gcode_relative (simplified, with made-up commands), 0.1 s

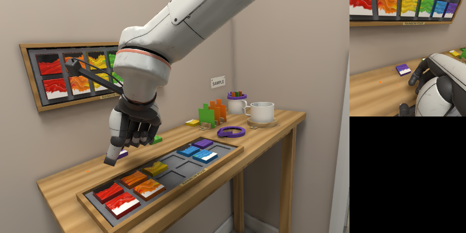R 550 259 64, 22 37 -90, 87 -49 1, 31, tips 22 30 158, 23 103 160, 9 61 105, -14 57 93, -30 55 85. Base. Camera 44 326 280, 87 -42 -26, -45 -89 -10

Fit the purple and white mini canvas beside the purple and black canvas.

G91 G1 X13.0 Y-3.0 Z0.2 A-0.1 B0.3 C-4.4 S30.9
